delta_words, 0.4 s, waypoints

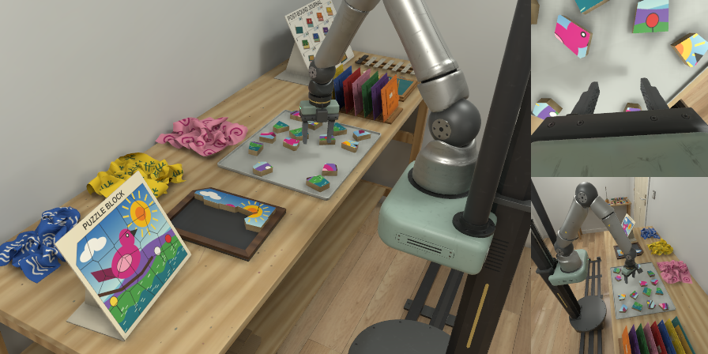R 167 785 1471, 0 100 0, 99 1 13, 65. Base. Camera 1651, 1 53 85, 100 -1 0

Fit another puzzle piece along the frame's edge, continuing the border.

R right 41 down 10 away 82 ccw 7
